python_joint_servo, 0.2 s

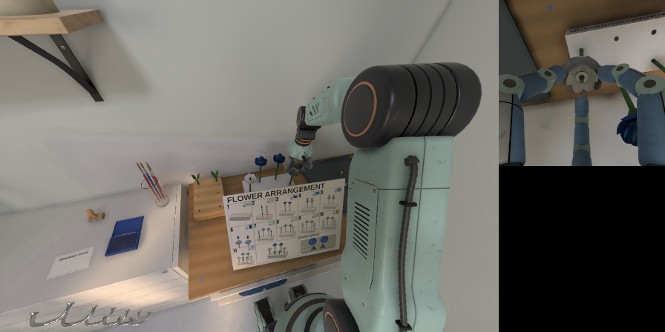R joints 17 23 97 4 51 -65, 474 -147 968, 1 0 -100, 70 72 1, 43, tips 0 -30 146, 25 15 146, -26 15 147. Torso joints 259. Base. Camera 50 187 1509, 66 -20 -72, -28 -96 0
arm.servo_j([0.300, 0.403, 1.690, 0.066, 0.894, -1.139])
arm.gripper.move(0.043)
arm.move_thumb(0.000, -0.030, 0.146)
arm.move_index(0.025, 0.015, 0.146)
arm.move_middle(-0.026, 0.015, 0.147)
torso.move(0.259)
base.move(0.000, 0.000, 0.000)

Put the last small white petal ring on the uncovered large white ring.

arm.servo_j([0.302, 0.384, 1.680, 0.065, 0.922, -1.139])
arm.gripper.move(0.047)
arm.move_thumb(0.000, -0.032, 0.146)
arm.move_index(0.027, 0.016, 0.146)
